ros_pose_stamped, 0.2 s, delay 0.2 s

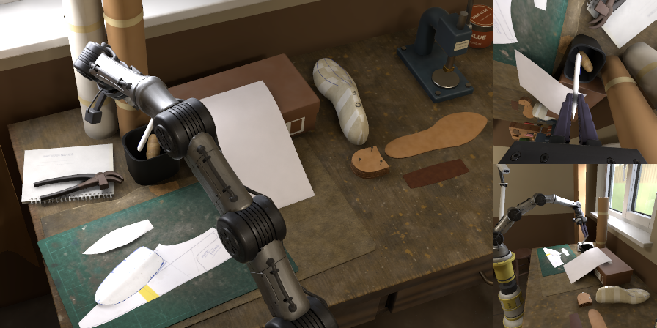R 608 59 952, 19 -48 -86, 93 38 0, 10. Camera -555 336 2148, 61 -25 -75, -36 -93 3
pose: {position: {x: 0.6081, y: 0.0592, z: 0.9519}, orientation: {x: 0.538, y: 0.800, z: -0.150, w: 0.220}}
gripper: {position: 0.0097}

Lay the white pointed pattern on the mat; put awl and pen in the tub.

pose: {position: {x: 0.6080, y: 0.0584, z: 0.9058}, orientation: {x: 0.538, y: 0.800, z: -0.149, w: 0.220}}
gripper: {position: 0.0073}
